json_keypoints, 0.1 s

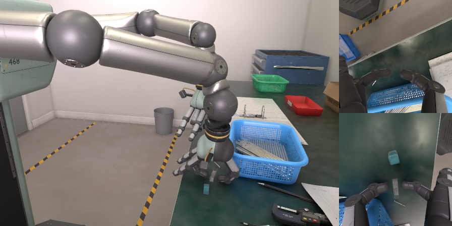R 683 -38 3, -2 21 -98, -98 18 6, 24, tips 0 -22 129, 23 98 133, 0 19 130, -23 102 129. L 640 157 64, 0 -1 -100, 49 87 -1, 17, tips 0 19 129, 23 -103 129, 0 -17 131, -23 -100 131. Camera 675 -624 387, -18 93 -32, 98 19 1
{"right": {"points": [685.7, -62.8, 120.8, 704.4, -41.9, 2.1, 661.6, -34.0, 4.8], "thumb": [0.0, -21.9, 128.7], "index": [23.0, 98.0, 133.2], "middle": [0.0, 19.4, 130.4], "ring": [-23.0, 102.4, 129.3]}, "left": {"points": [640.1, 158.2, 184.2, 649.5, 173.4, 64.1, 631.1, 140.8, 64.4], "thumb": [0.0, 18.6, 128.8], "index": [23.0, -102.7, 129.0], "middle": [0.0, -16.5, 130.8], "ring": [-23.0, -100.1, 131.4]}}

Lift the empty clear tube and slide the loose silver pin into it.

{"right": {"points": [685.5, -63.1, 118.8, 704.4, -42.2, 0.1, 661.2, -34.2, 2.8], "thumb": [0.0, -21.7, 128.7], "index": [23.0, 102.7, 128.6], "middle": [0.0, 19.4, 130.6], "ring": [-23.0, 102.3, 129.4]}, "left": {"points": [640.2, 158.1, 184.2, 649.6, 173.6, 64.1, 631.1, 140.6, 64.3], "thumb": [0.0, 19.2, 129.1], "index": [23.0, -102.3, 129.4], "middle": [0.0, -16.5, 131.5], "ring": [-23.0, -103.4, 128.3]}}
